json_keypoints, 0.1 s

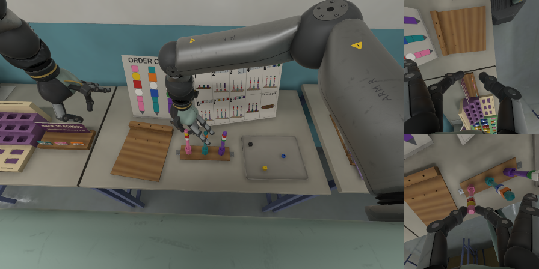R 481 77 195, -2 0 -100, -33 -94 1, 12, tips 0 -16 145, 23 96 135, 0 13 146, -23 96 135. L 446 377 334, 0 -1 -100, -95 30 0, 27, tips 0 23 144, 23 -100 131, 0 -22 146, -23 -102 129. Base. Head 2 59. Camera 124 5 760, 52 2 -86, 4 -100 0
{"right": {"points": [483.6, 77.5, 314.8, 486.6, 92.2, 194.7, 476.0, 62.2, 195.0], "thumb": [0.0, -16.2, 144.6], "index": [23.0, 95.6, 135.3], "middle": [0.0, 13.4, 146.0], "ring": [-23.0, 95.6, 135.3]}, "left": {"points": [446.2, 378.3, 453.6, 423.9, 384.3, 333.5, 468.9, 370.3, 333.7], "thumb": [0.0, 23.1, 144.3], "index": [23.0, -100.2, 131.4], "middle": [0.0, -21.7, 146.3], "ring": [-23.0, -102.4, 129.1]}, "base": [0.0, 0.0, 0.000], "head": [0.035, 1.023]}

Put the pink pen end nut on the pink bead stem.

{"right": {"points": [483.7, 77.3, 314.9, 486.8, 92.3, 194.8, 476.0, 61.9, 195.0], "thumb": [0.0, -16.7, 144.1], "index": [23.0, 96.9, 134.5], "middle": [0.0, 13.9, 146.5], "ring": [-23.0, 97.0, 134.5]}, "left": {"points": [446.2, 378.2, 453.6, 423.8, 384.3, 333.5, 469.0, 370.2, 333.7], "thumb": [0.0, 23.2, 144.3], "index": [23.0, -102.6, 129.0], "ring": [-23.0, -102.5, 129.1]}, "base": [0.0, 0.1, 0.000]}
